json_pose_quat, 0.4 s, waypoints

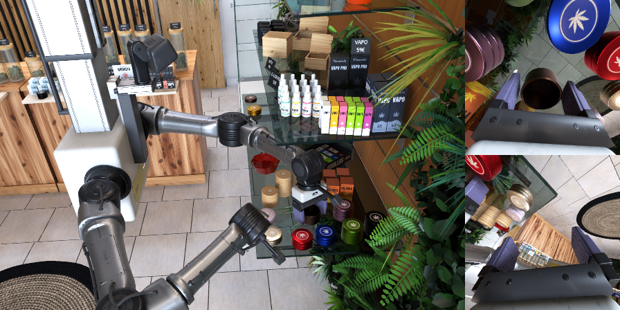R 435 -278 96, -1 61 -79, -61 -63 -49, 94. L 628 -134 22, 7 -12 -99, -88 -48 0, 73. Camera 430 -1047 869, -3 83 -56, 100 -1 -6
{"right": {"position": [0.435, -0.278, 0.096], "rotation": [0.307, -0.896, 0.301, 0.107], "gripper": 0.094}, "left": {"position": [0.628, -0.134, 0.022], "rotation": [0.034, 0.858, -0.510, 0.059], "gripper": 0.073}}

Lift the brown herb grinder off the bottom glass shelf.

{"right": {"position": [0.434, -0.278, 0.096]}, "left": {"position": [0.628, -0.135, 0.022], "gripper": 0.047}}
